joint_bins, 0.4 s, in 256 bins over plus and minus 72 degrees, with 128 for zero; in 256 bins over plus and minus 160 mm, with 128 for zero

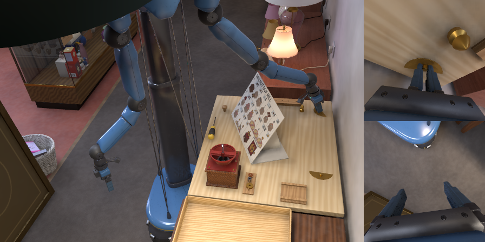R joints 78 -10 71 0 -62 0, 132 -449 702, 0 0 -100, 98 22 0, 94. L joints 77 33 34 -1 -46 5, 210 786 820, 6 34 -94, -99 16 -1, 13. Torso joints 807. Base. Camera 1567 -375 2111, -76 20 -61, 33 94 -10

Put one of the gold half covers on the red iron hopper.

128 128 128 128 128 128 255 127 127 131 128 124 127 0 128 128 128 128
